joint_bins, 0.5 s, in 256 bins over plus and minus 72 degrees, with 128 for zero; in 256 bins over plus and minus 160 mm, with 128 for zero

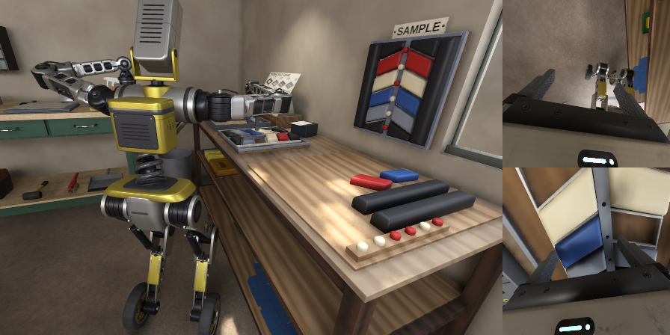R joints 89 48 -80 85 -91 103 96, 492 -284 70, -6 -4 -100, -86 -51 7, 110. L joints 147 75 -122 128 -65 100 -129, 302 296 157, 0 0 -100, 0 -100 0, 110. Torso joints 331. Base. Camera -777 -446 364, 91 12 -39, 14 -99 3

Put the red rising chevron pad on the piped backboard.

126 167 133 160 133 129 117 254 128 128 128 128 128 128 128 255 128 128 128 128
